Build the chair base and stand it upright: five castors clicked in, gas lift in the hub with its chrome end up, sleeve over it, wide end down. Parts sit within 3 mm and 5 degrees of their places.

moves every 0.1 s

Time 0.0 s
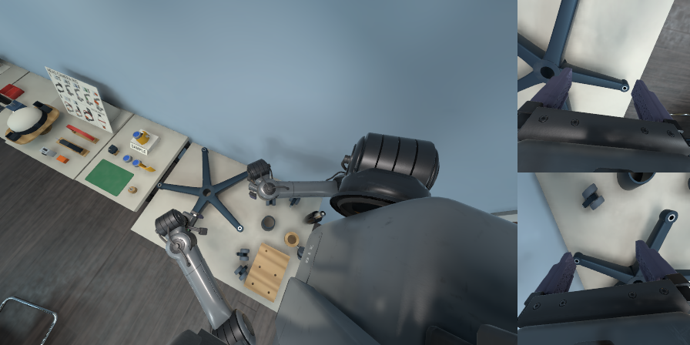C568 R501702309500600500458500409094e580648293 L431700262500600500458500409094e485648190 E435568

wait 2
B500501499
B501502497
B501503495
B501504494
B501505493
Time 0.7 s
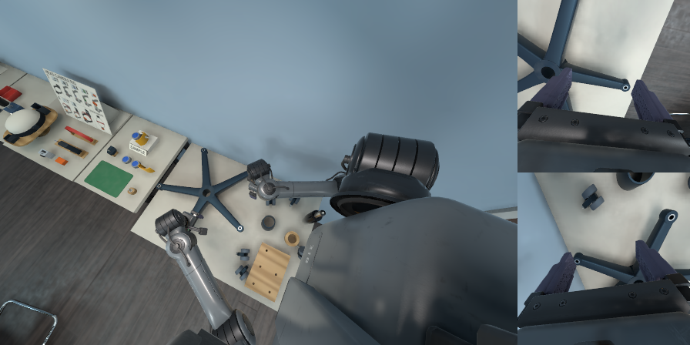C568 R501701309500600500458500409094e580648293 L431700262500600500458500409094e485648190 E435568

B501505491
B502506490
B502507489
B502507488
B502508487
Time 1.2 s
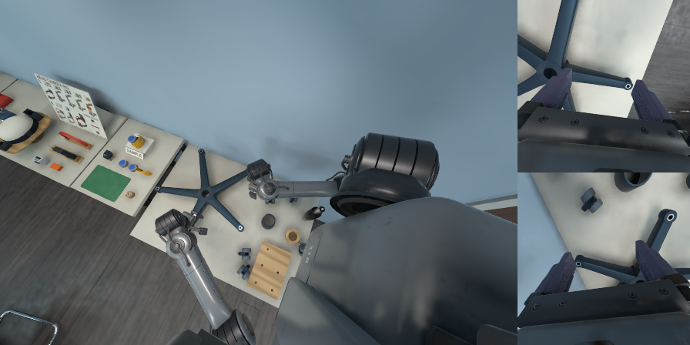C568 R501702309500600500458500409094e580648293 L431700262500600500458500409094e485648190 E435568

B502509486
B502509486
B503509485
B503510484
B503510484
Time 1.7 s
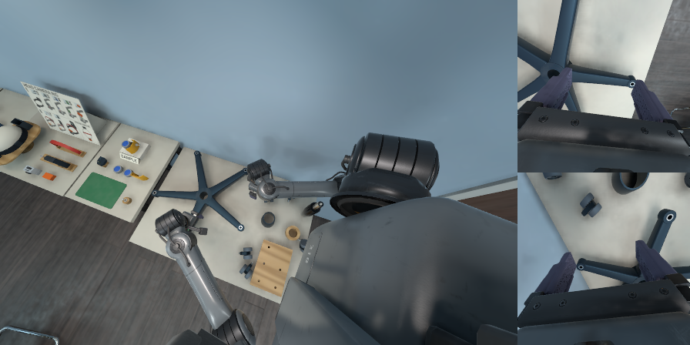C568 R501701309500600500458500409094e580648293 L431700263500600500458500409094e485648190 E435568

B503510484
B503510484
B503510484
B502510484
B502510484
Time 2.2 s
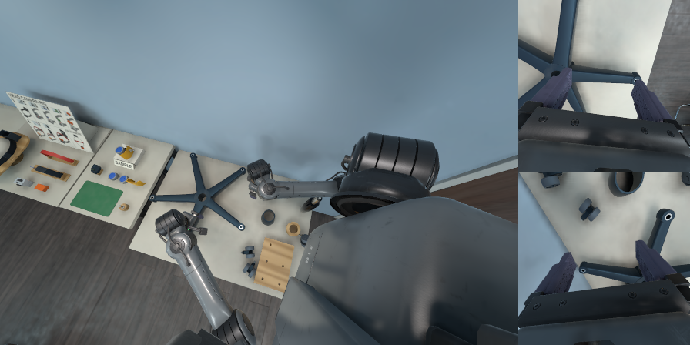C568 R501701309500600500458500409094e580648293 L431700262500600500458500409094e485648190 E435568

B503510485
B503509485
B502509486
B502508487
B502508488
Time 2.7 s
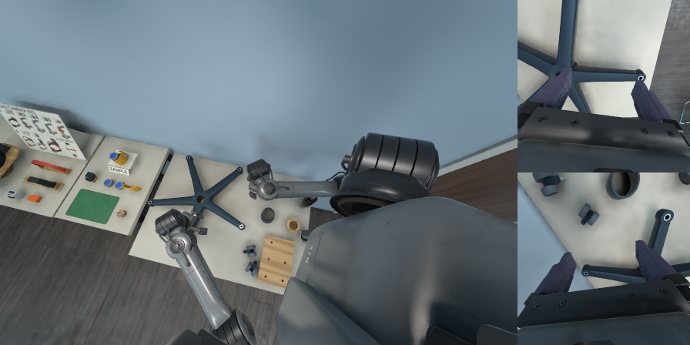C568 R501702309500600500458500409094e580648293 L431700262500600500458500409094e485648190 E435568

B502507489
B502506490
B502505491
B501505492
B501504494
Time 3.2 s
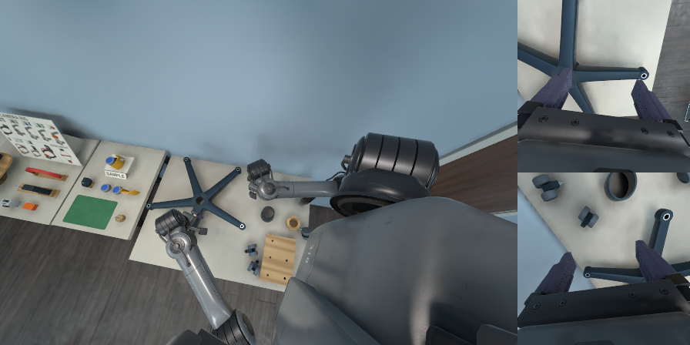C568 R501701309500600500458500409094e580648293 L431700262500600500458500409094e485648190 E435568

B501503495
B500502497
B500501498
hold
hold
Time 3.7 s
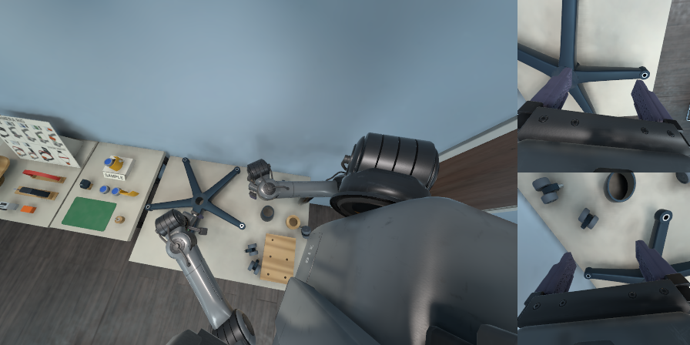C568 R501702309500600500458500409094e580648293 L431700262500600500458500409094e485648190 E435568

hold
hold
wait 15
R500501500 L500501500
R500505500e500505500 L500505500e500505500
R500511500e500512501 L500511500e500512500
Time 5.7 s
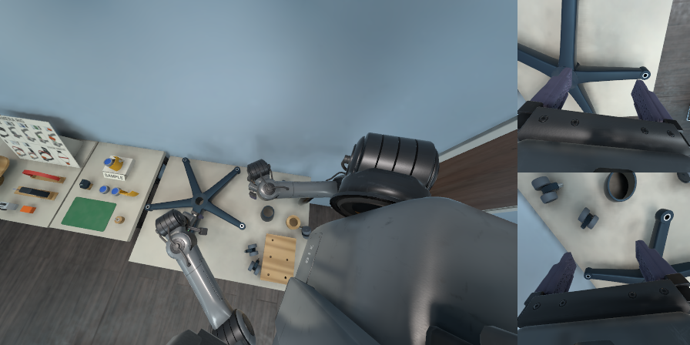C568 R501702309500600500458500409094e580648292 L431700262500600500458500409094e485647190 E435568

R500517500e500518501 L500517500e500518500
R500522500e499521497 L500522500e500520500
R500526500e498522493 L500526500e500521500
R500525499e499522495 L500524500e500520500
R500522500e500521499 L500521500e500521500
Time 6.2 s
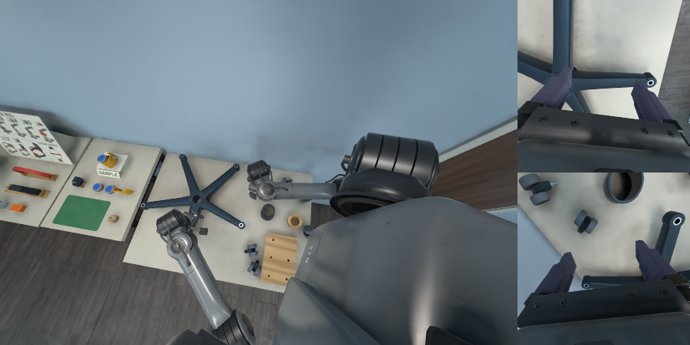C568 R500703309500600500458500409094e579648290 L431702262500600500458500409094e485647190 E435568

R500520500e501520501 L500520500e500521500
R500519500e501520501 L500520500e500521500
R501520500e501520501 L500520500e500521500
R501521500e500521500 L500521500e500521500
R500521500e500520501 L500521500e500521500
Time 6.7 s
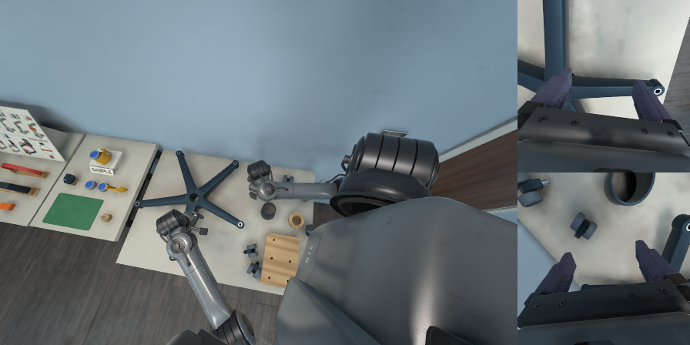C568 R501703309500600500458500409094e580648290 L431702262500600500458500409094e485647190 E435568

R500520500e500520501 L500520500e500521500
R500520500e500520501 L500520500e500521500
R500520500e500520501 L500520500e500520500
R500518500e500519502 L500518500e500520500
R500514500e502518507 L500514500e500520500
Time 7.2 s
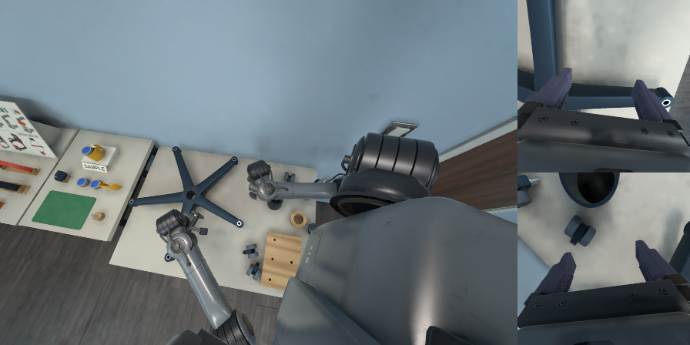C568 R501703309500600500458500409094e580648291 L431701262500600500458500409094e485647190 E435568

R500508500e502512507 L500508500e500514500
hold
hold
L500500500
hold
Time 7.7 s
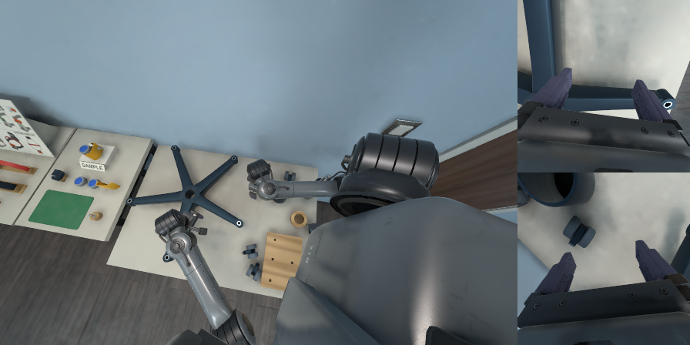C568 R501701309500600500458500409094e580648293 L431700262500600500458500409094e485648190 E435568

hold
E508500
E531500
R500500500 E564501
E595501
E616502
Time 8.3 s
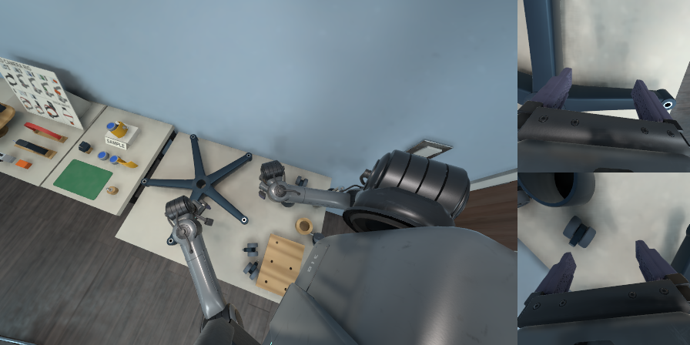C568 R517701307500600500439500421094e591648274 L439700277500600500439500421094e476648195 E448568

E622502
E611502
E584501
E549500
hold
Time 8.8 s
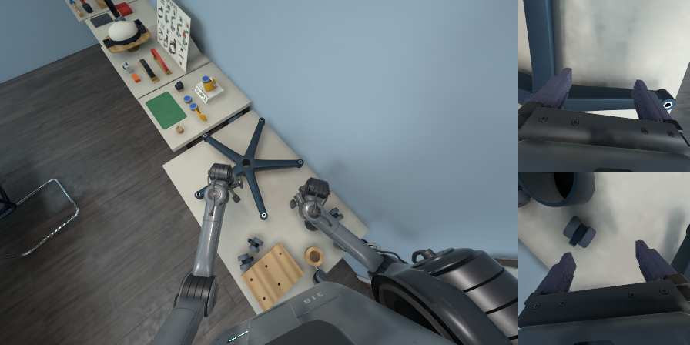C569 R552701289500600500407500463094e599648222 L469700304500600500407500463094e459648214 E479569

hold
hold
hold
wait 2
R500499500 L500499500
R500494500e499494500 L500494500e500494500
